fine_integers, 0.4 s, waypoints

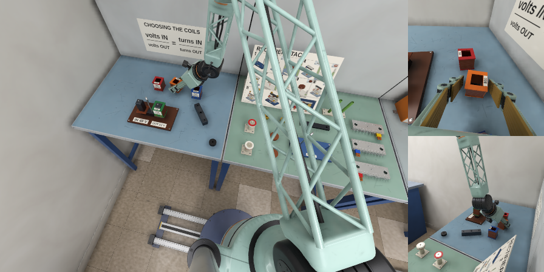R 744 589 36, 19 67 -71, 96 -27 0, 80. Camera 42 227 817, 46 13 -88, 26 -96 0
74375,58883,3637,-20334,-15403,-8315,7976

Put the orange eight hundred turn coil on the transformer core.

74415,58858,3618,-20268,-15469,-8341,4171
